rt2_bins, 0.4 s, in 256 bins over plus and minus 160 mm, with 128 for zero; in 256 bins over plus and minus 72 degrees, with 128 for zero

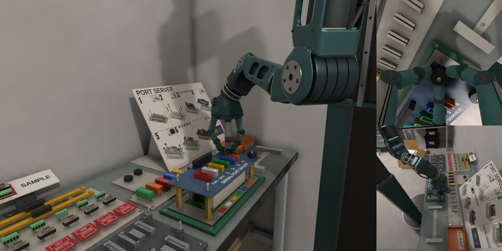R 54 -340 90, 0 1 -100, -56 83 1, 26, tips 0 -22 152, 18 10 152, -18 10 152. Base. Camera 415 270 320, -35 -91 -22, -93 37 -3

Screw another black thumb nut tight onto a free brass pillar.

0 128 128 128 128 128 213 207 128 128 129 130 128 129 127 129 129 128 128 128
